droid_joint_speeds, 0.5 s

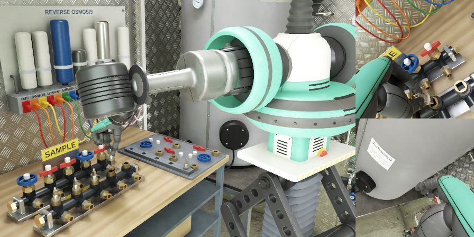R joints 66 118 -15 137 106 -94 58, 263 -355 486, -1 0 -100, 88 -48 -1, 96, tips 15 -12 123, 21 106 124, 4 106 125, -13 107 122, -28 104 102. L joints 73 90 -92 128 39 -58 75, 412 355 150, 0 1 -100, -95 -32 0, 0, tips 16 -36 124, 19 -53 126, 6 -45 63, -10 -43 56, -22 -42 51. Torso joints 335. Base. Camera -505 753 597, 77 -56 -32, -58 -81 1

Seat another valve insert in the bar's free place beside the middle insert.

[0.01, 0.01, 0.00, 0.00, 0.01, 0.00, 0.00, 0.00, 0.000, 0.000, 0.000, 0.000, 0.000, 0.000, 0.000, 0.000, 0.000, 0.000, 0.000, 0.000, 0.000, 0.000, 0.000, -0.02, 0.01, -0.01, 0.00, -0.02, 0.01, 0.03, 1.00, 0.002, -0.001, 0.000, 0.000, 0.000, 0.000, 0.000, 0.000, 0.000, 0.000, 0.000, 0.000, 0.000, 0.000, 0.000, 0.000, 0.000, 0.000, 0.000]
